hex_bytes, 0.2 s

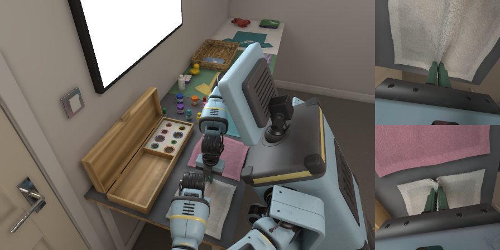R 80 867 666, 0 100 0, 93 0 -36, 6. L 9 866 491, 0 100 0, 94 0 -35, 5. Base. Camera 899, -1 64 77, 100 2 0

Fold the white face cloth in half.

80B8186F0800800800EF77FE8196F1800800800F06800800800
